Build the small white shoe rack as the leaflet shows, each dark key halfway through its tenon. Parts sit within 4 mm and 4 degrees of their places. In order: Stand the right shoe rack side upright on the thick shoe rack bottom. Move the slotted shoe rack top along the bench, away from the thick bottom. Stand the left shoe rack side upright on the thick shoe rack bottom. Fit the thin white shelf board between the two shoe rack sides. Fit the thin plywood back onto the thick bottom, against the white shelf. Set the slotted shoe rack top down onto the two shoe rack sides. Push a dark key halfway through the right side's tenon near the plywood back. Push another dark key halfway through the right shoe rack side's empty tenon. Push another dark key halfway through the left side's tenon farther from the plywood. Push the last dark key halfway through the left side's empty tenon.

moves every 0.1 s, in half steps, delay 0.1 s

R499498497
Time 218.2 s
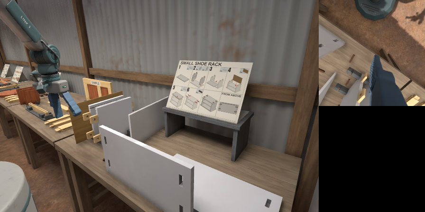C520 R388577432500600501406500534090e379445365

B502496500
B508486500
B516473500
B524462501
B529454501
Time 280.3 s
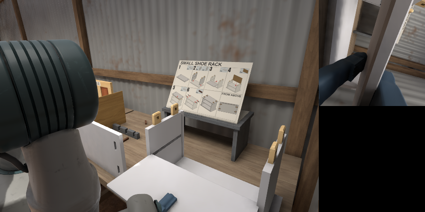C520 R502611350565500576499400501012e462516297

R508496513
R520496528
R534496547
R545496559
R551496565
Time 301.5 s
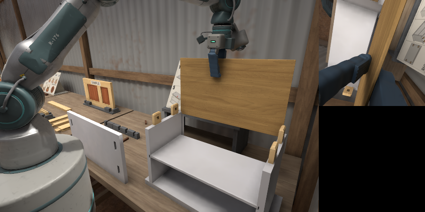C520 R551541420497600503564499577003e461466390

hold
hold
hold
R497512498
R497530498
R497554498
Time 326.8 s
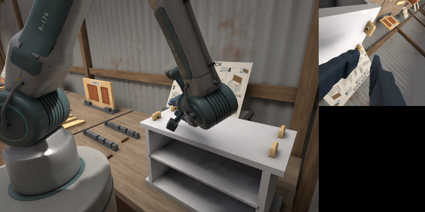C520 R507555398473531591448416513025e476453343

R458502599480442472500
R459508598481444471500
R459514598479444470500
R461520599481444468500
R462530597481446468500
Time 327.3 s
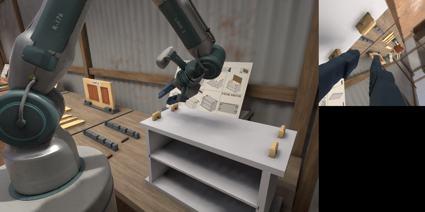C520 R497557425444558559426433495025e470451364

R465542597483448467500
R465556592485450468500
R467570589487450470500
R469584583487452472500
R470594578487454472500
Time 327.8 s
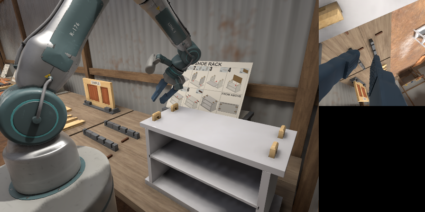C520 R488569451445581519419453466025e468458388

R469604573489456473500
R469610568491458475500
R471614562492460476500
R471616555492462476500
R471620548494466477500
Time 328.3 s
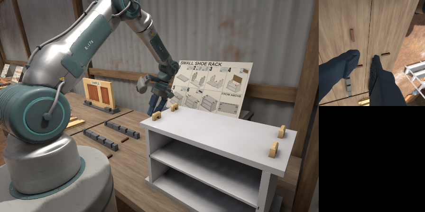C520 R481597470462592491429465439025e465476414

R471624541497468479500
R471626529498472484500
R475622517499478487500
R480606501501488491500
R485586490502494494500
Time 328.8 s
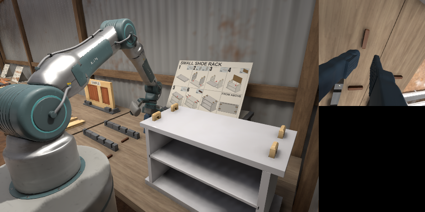C520 R474629481482596478443472423025e459499432

R490560486
R493540488
R496518492
hold
hold
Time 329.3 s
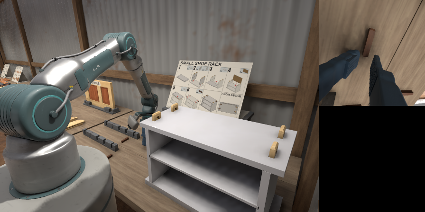C520 R471644479485596478445473421025e458508436

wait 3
R501496496
hold
R502498497
hold
R499498497
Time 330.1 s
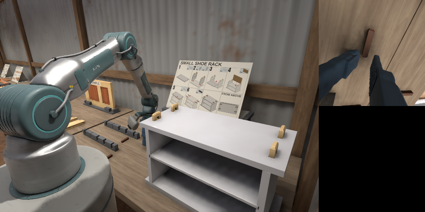C520 R471644478485596478445474421025e458507436

hold
R499500497
R501506498499498502500
R503512499
R504516501
R502518501
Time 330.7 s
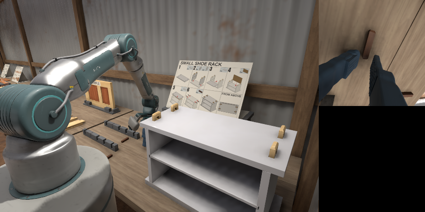C520 R472646478484596478445473421025e459509437

R500518500
R500514500502500501492
hold
R498506496500500500500
hold
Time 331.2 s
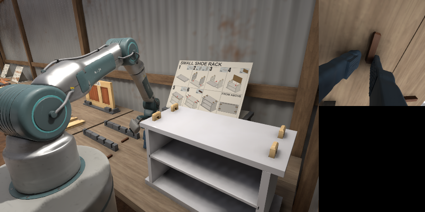C520 R472650479484596478446473420018e460513437

hold
R498500496500500500483
hold
hold
hold
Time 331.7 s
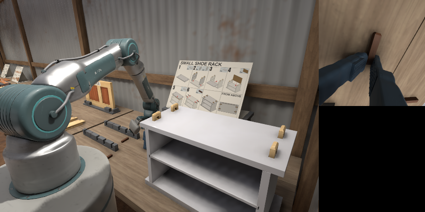C520 R472650479485596478445473421011e460513438

hold
hold
R501474496
R506446492
R521410490499500502500
R537392488494500506500
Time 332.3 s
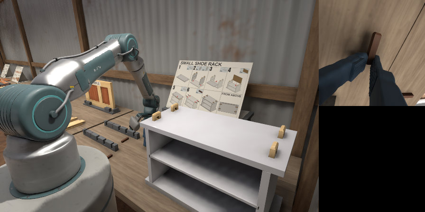C520 R473643478484596478446473421010e459509436

R557384490492498512500
R571388487490496515500
R583392483491498518500
R586396478492498516500
R592404470496498514500
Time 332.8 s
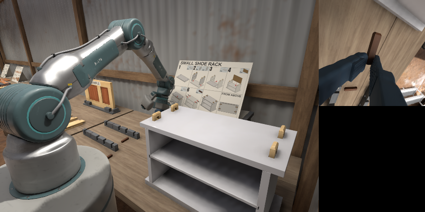C520 R490615475474592472450463422010e467497428

R595410465498498511500
R600418458503500507500
R601426452507500504500
R603434443509502501500
R601440435510504499500
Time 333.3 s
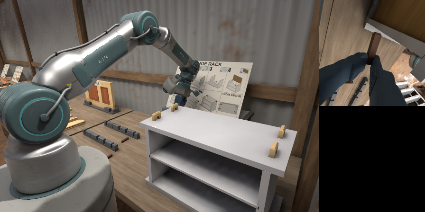C520 R516594464467591474454461420010e480494417

R600444429509504497500
R597448425509504494500
R594450421508504491500
R591452414506504492500
R587452409504504491500
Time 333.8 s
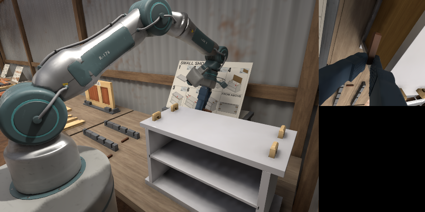C520 R542581445470594484449470419010e490487402

R582454406499506490500
R578454401497506491500
R572454394496506492500
R564458389493506493500
R556458383490506493500
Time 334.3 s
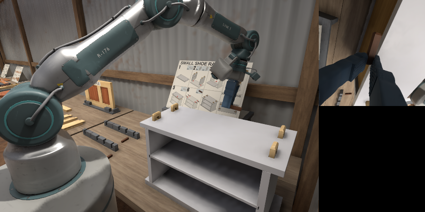C520 R564569419476596485443473422010e497483387

R548462381489504495500
R542464379491502496500
R530472386491502496500
R521482399492502497500
R514496425494502498500
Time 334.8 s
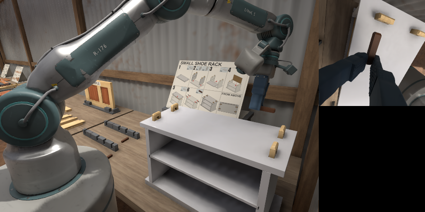C520 R575561389479595478439469426010e500480374

R507508450494500498500
R501520477
R497524491
R497516498
hold
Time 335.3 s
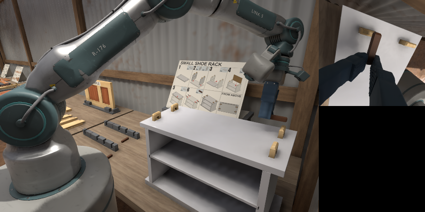C520 R577566380479595475439467428010e501480370

hold
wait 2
R496496499
R493496500
hold
hold
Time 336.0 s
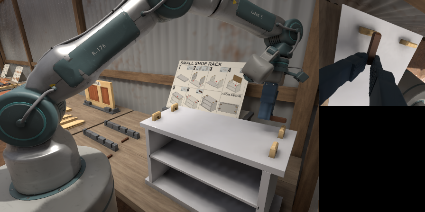C520 R576566380479595475439468428010e501480370

hold
R487508508
R477518516
R476526518501500498500
R483530511
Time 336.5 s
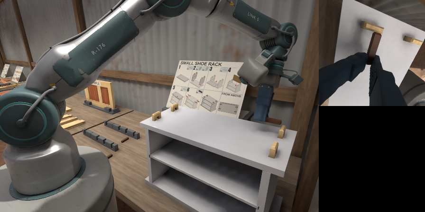C520 R574568382479595475439468428010e500479371

R491532503
R497530501
R499520497
R502512497
R506504492
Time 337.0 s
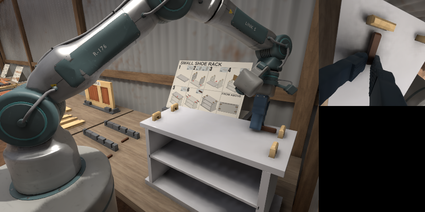C520 R573576383479595476439468428010e501480372

R508500488501498498500
R510498485
R513498484500498500500
R517498482
R518496481500498500500
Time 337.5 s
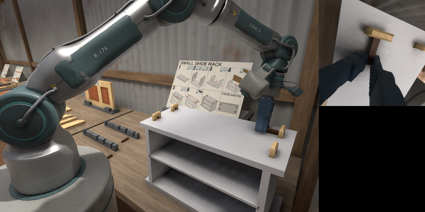C520 R576577380480595476440468427010e503482371

R518496481
R514496483501498498500
R512498486
R507496490
R502498494
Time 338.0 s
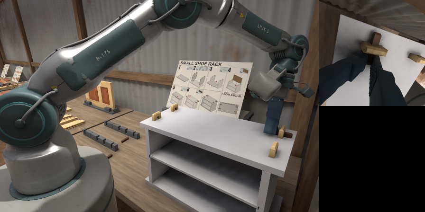C520 R581577376480595476441469426010e505485369

hold
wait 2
R497496498500498500510
R497496498500498500508
R496496499500500500500
hold
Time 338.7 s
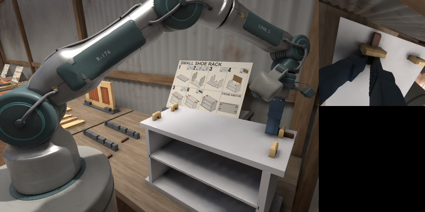C520 R581577376481595476441469425011e506486368

hold
hold
hold
hold
R495494497
R492486494
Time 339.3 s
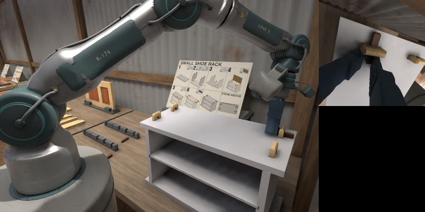C520 R581577376481595476441469426018e506486369

R491472496
R490458501
R491448503
R491444506500500500506
R491456521498498499500
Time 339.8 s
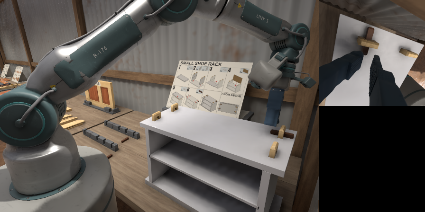C520 R580568376481595476441469425019e503482368

R488478543498494499500
R485498577499488497500
R479510601501484496500
R470520617499480494500
R465526621499478494500
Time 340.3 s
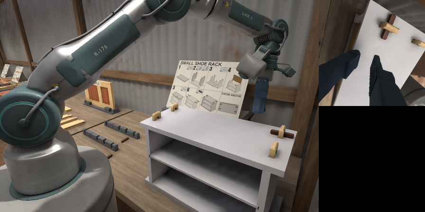C520 R577566394485595473447470421025e500481376

R458528621499478494500
R450530618499478494500
R441532614499478494500
R436536611499476494500
R429536604498474496500
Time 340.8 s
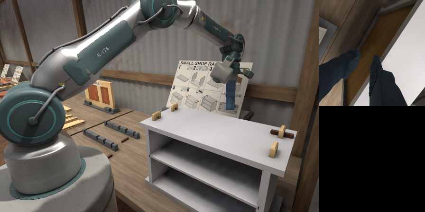C520 R565574426496595469463470412025e493483393

R421538597497474498500
R411540590497472498500
R405542581497472498500
R398542571496472499500
R391542562496472502500
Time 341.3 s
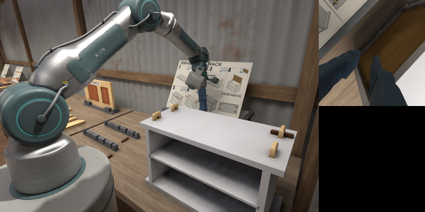C520 R543586450506594465485467407025e482484408

R386544552496472502500
R380544543496470502500
R376544531496470502500
R376542524495470504500
R376544514497472505500
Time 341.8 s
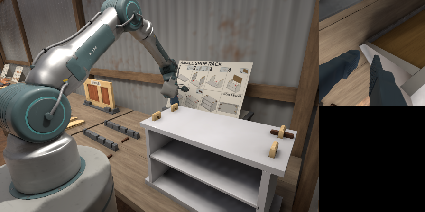C520 R513598463514592464510462408025e466482418

R375546508497472505500
R373546500498472506500
R373546492498472506500
R375548486500472507500
R377548483500470507500
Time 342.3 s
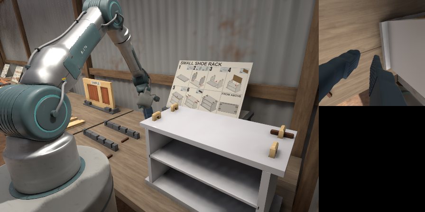C520 R481611464520592465535460415025e449480425

R377548479502470508500
R377548479503470509500
R378548477503470509500
R378550477504470508500
R380550475506470509500
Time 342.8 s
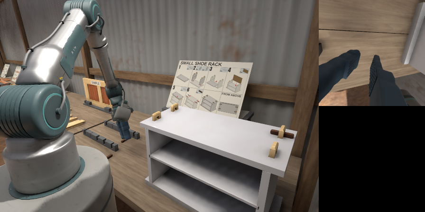C520 R448624459523593473559464428025e431480429

R385550474506470509500
R401546475506472509500
R419542477506478509500
R447540482506486506500
R471538486502492504500
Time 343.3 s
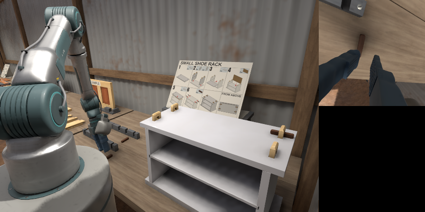C520 R422637454523596483577472443025e412484432

R491534492501496503500
R503528492
R506516494
hold
hold
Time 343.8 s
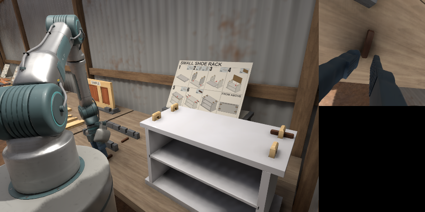C520 R420644452522596484579473445025e409490435

hold
R501498498
hold
R504498498
R507498497
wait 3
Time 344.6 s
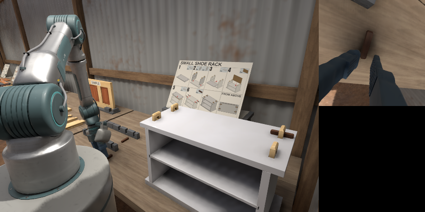C520 R421644452522596485579473445025e410490435

R497504501
R494512501502498501500
R496518499
R498520499
R499518497
R498516499500500500492
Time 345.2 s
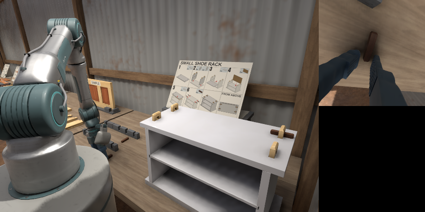C520 R420648452522596485579473445025e409494437

R498510499
R502506497
hold
R503502499
R503502499500500500492
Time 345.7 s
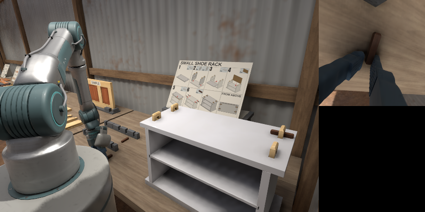C520 R419650452522596485579473445017e409496438

R503502499500500500483
hold
hold
hold
hold
R503476495
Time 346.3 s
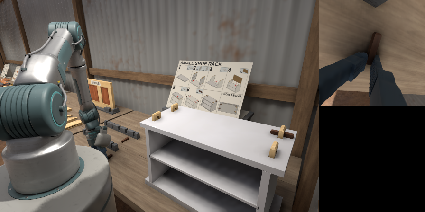C520 R420650453522596485579473445010e409496438

R509448494500502500500
R525414495500506500500
R544398498499510497500
R566392505499516497500
R580396510498520496500
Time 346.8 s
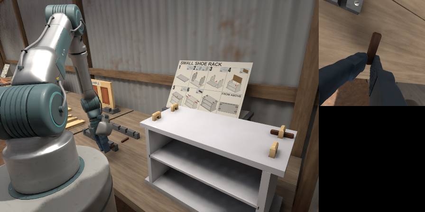C520 R426633453522596484576473441010e413483431

R593402511498522496500
R599408513501524496500
R601412514501526496500
R603414515501524496500
R604416516503524495500
